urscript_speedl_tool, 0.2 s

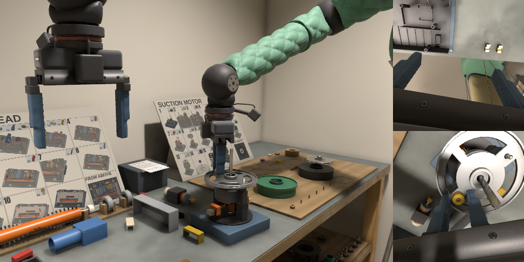R 58 243 810, 1 100 0, 15 0 -99, 26. L -164 98 488, 0 100 0, 79 0 62, 110. Base. Camera 1204, 0 18 98, 100 -1 0

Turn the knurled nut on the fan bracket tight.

speedl(in_tool([-0.002, -0.001, -0.003, 0.00, 0.00, 0.00]), a=5) # right
rq_move(255) # right
speedl(in_tool([0.000, 0.000, 0.000, 0.00, 0.00, 0.00]), a=5) # left
rq_move(0) # left
set_base([0.000, 0.000, 0.00])
